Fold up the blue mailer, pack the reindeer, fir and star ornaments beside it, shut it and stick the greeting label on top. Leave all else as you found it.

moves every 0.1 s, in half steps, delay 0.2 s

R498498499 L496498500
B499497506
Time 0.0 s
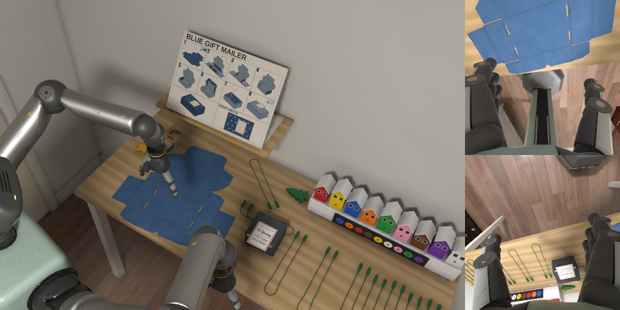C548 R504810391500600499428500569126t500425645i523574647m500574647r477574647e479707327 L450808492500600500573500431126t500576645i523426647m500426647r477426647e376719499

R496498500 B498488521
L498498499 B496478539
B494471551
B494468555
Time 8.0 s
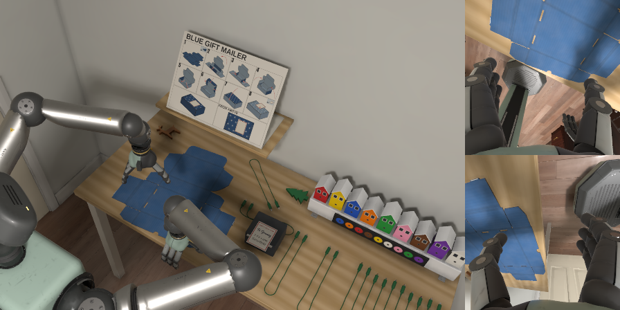C548 R471838444500599516448514416111t500434646i523563647m500563647r477563647e514746378 L436812498499600500599501489126t500576645i523426647m500426647r477426647e364720485

R464510506506502496500t500506500i500489500m500489500r500489500 L501518516500432500500e511520505
R464512506508500497500t500507500i500489500m500489500r500489500 L501518516501430498500
R466512506508500497500t500508499i500489500m500489500r500489500 L501520516501432498500
R466512506506500496500t500508499i500489500m500489500r500489500 L501520516500432500500e513516501
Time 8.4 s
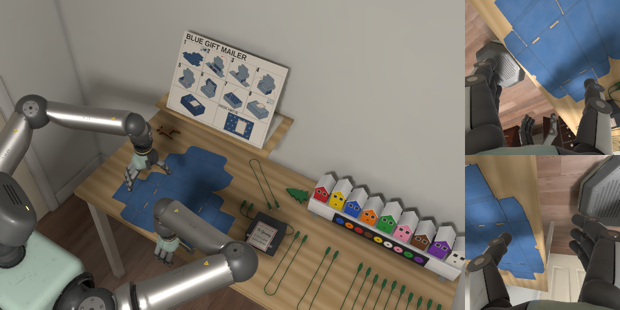C548 R463841446503598521448520417088t500443646i523549647m500549647r477549647e512747384 L437817502500600500589500546126t500576645i523426647m500426647r477426647e365723487

R466510506506500496500t500509500i500495500m500495500r500495500 L501518516500432500500e514512498
R466510506507500494500t500510500i500495500m500495500r500495500 L501518516500432500500
R466512506507500494500t500510500 L501520516500432500500
R467512505508500497500t500505500i500499500m500499500r500499500 L501518516500432500500e513518501
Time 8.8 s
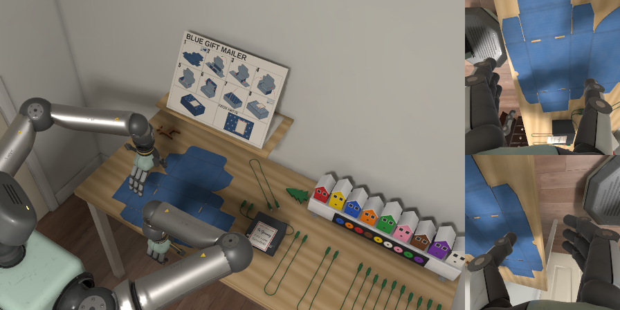C548 R456844448506596526449526418069t500451645i523539647m500539647r477539647e510749391 L438821506500600500554500584126t500576645i523426647m500426647r477426647e366728488

R466510502509500495500t500505499i500495499m500495499r500495499 L500520515500432500500e512514499
R465510499510502493500t500501500i500499500m500499500r500499500 L501518516501432498500
R462510496510502493500t500504500e466492550 L501518516500430500500
R464508492511500494500t500507500i500498500m500498500r500498500e459478551 L501518516500432500500e516518499
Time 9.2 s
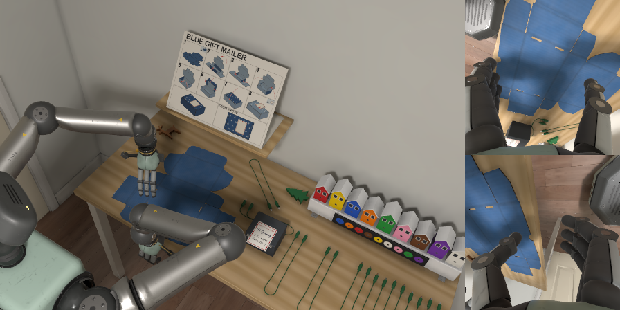C548 R449846449510594532450533420058t500459645i523535646m500535646r477535646e505751400 L438826510500600500505500600126t500576645i523426647m500426647r477426647e368732489

R465508490512500492500t500514498i500493499m500493499r500493499e452482555 L501520516500432500500e517516497
R466510484512502492500t500502500i500501500m500501500r500501500e440486563 L501518516500432500500
R467508485512502492500t500498500e421480569 L501518516500432500500
R470506484510500492500e413474568 L501520516500432500500e515522496
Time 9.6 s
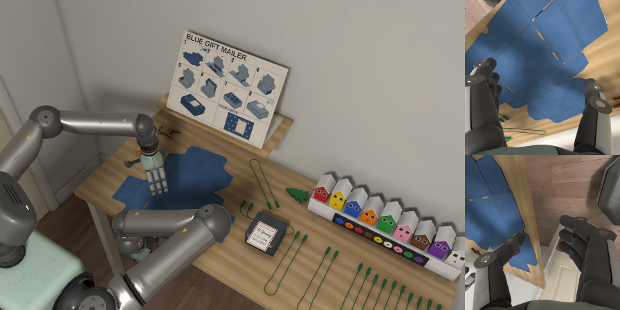C548 R443848449514591539451541423051t500465645i523533646m500533646r477533646e496748412 L439830514500600500461500592126t500576645i523426647m500426647r477426647e370736490

R473506483510500492500i500502500m500502500r500502500e407476563 L501524516500434500500e515520496
R474506484510502493500e409488555 L501536512500442500500
R480504486509502495500e414492542 L502552510500454500500
R485504489507500494500e430494532 L502562505501472498500
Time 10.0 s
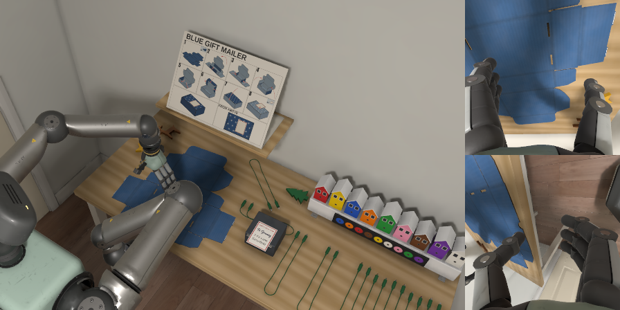C548 R437850446520586548454551428054t500463645i523536647m500536647r477536647e476743427 L440835518500600500420500560126t500576645i523426647m500426647r477426647e373741490

R488502492504500495500e442494521 L500558500501490498500
Re472496509 L499534497
R497500497 L499510497
R500500496
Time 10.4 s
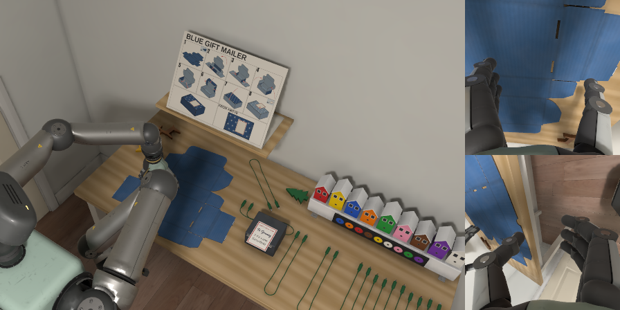C548 R433851444523582553456557431055t500463645i523536647m500536647r477536647e459741435 L440849519500600499409500541126t500576645i523426647m500426647r477426647e375751490

hold
hold
hold
L497496497
L498496495
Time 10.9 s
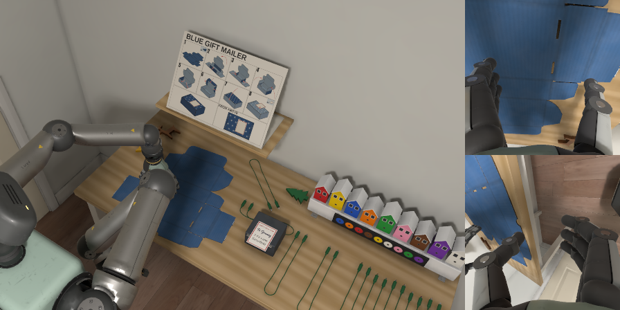C548 R433851444524582552456557431055t500463645i523536647m500536647r477536647e458741435 L440849519500600500409500541126t500576645i523426647m500426647r477426647e375751490

hold
hold
hold
R500502496e498498499 L497518497
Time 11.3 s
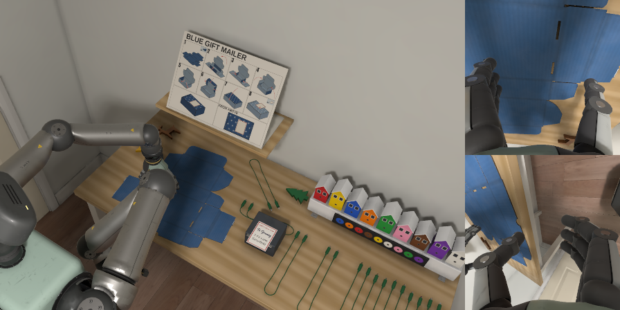C548 R433851444524582552456557431055t500463645i523536647m500536647r477536647e458741435 L440849519500600500409501541126t500576645i523426647m500426647r477426647e374751490

R501506494e488494501 L497540497502500501500
R498508495e490492502 L496546498
R497508497e490494502 L498538499500498500500
R500508496e495500502 L497530497
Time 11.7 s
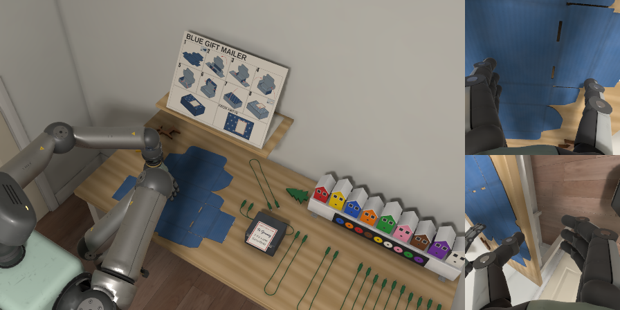C548 R433852444523582552456557431055t500463645i523536647m500536647r477536647e456740435 L439855519500600500409500541126t500576645i523426647m500426647r477426647e375754490

R499510497 L497522497
R499510497 L498518499
R499510497 L497516497
R499510497 L491508482502504501500
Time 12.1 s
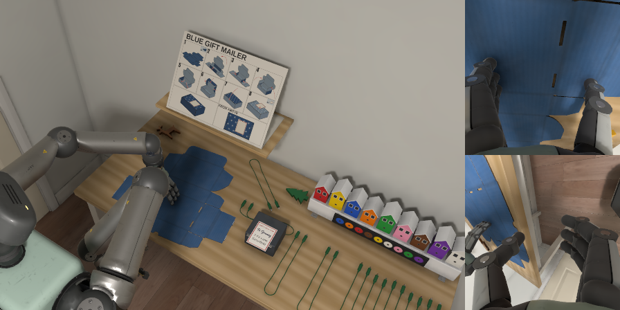C548 R433854444524582552456557431055t500463645i523536647m500536647r477536647e453740436 L439861518500600500408500540126t500576645i523426647m500426647r477426647e376758490

R499510497 L479506468500506500500
R499510497 L468506454499508502500
R499508497 L463506447499510502500
R499508497 L463506443499510502500
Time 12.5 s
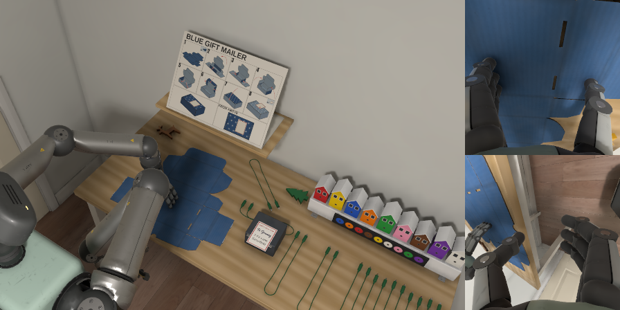C548 R433857444523582552456557431055t500463645i523536647m500536647r477536647e454743437 L437862515500600501410500543126t500576645i523425646m500425646r477426646e373759492

R497508497 L461506442499510502500i500502501
R497506497e512514499 L461506442499512502500t500499501m500501501e470494513
R498506499e517518497 L462508445499512502500e474494512
R500506500e514514498 L465508451499508502500t500498501m500502501
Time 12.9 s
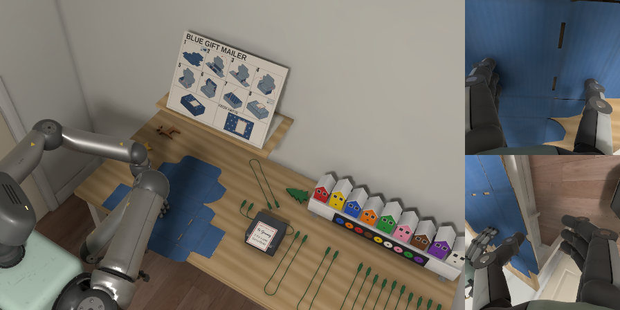C548 R433859443523582552456557431055t500463645i523536647m500536647r477536647e453745437 L430862504500600501413500549126t500576645i523425646m500425646r477426646e364757496

R501504498e510508498 L470508460498508504500i500503501
L481508474r500501500
hold
Lt500497501r500501501
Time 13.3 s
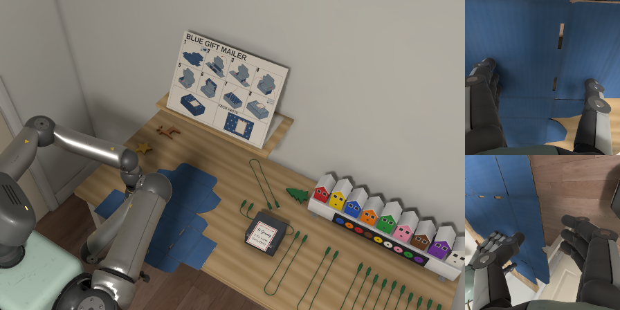C548 R433860444524582552456557431055t500463645i523536647m500536647r477536647e455748437 L424862496500600501416500554126t500577645i523425646m500425647r477425646e358755498

Li500503501m500503500
R502500501
R513506519502498501500 L494512495r500502501
R526508539 L494516495
R528492539497498501500e595484458 L494520493t500496501i500504502m500502501
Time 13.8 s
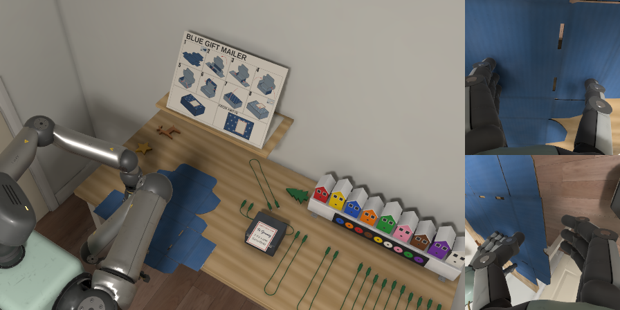C548 R433860444524582552456557431055t500463645i523536647m500536647r477536647e456748437 L424862496500600501416500554126t500577644i523425646m500426646r477425647e358755498

R522472532494498504500e596482450 L494522495
R519454531490498507500 L494522495t500495502m500502502
R519446531488498508500m500499500r500497500 Li500505502m500503502
R523450541487498509500i500499500m500497500r500494500
